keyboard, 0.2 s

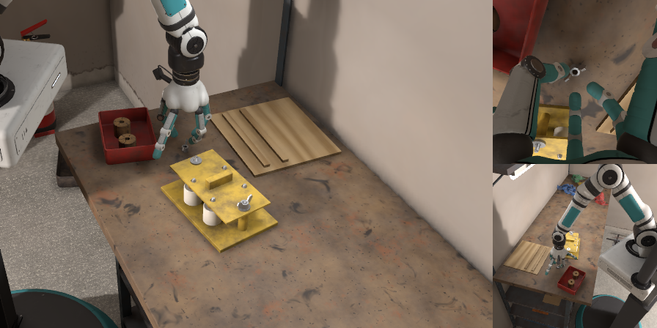R -85 899 1226, 0 100 0, 99 0 -17, 34, tips 0 -25 146, 112 -37 129, 15 20 147, -14 20 146, -113 -36 129. Base. Camera 948, 4 62 78, 100 -7 0

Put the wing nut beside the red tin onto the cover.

> f21 q1
